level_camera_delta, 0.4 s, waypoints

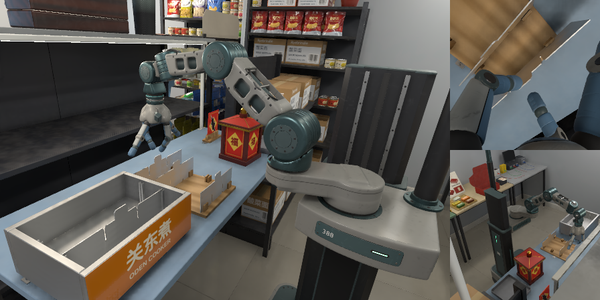R -228 372 934, 0 100 0, -89 0 46, 18, tips 0 -19 157, 124 0 138, 0 19 158, -124 0 138. Base. Camera 521, 2 37 93, 100 -5 0

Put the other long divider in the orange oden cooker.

R499514509501500501501t500499499i499500500m500500500r501500500 B500500500
